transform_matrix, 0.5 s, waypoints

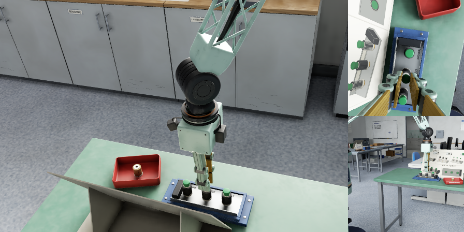R 687 487 100, 0 0 -100, 0 -100 0, 19. Camera 434 1161 921, 34 -70 -63, -93 -35 -11
matrix: 1.000 -0.001 0.000 0.687 -0.001 -1.000 0.000 0.487 0.000 0.000 -1.000 0.100; gripper: 0.019

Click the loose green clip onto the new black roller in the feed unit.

matrix: 1.000 -0.001 -0.001 0.687 -0.001 -1.000 0.000 0.487 -0.001 0.000 -1.000 0.094; gripper: 0.000
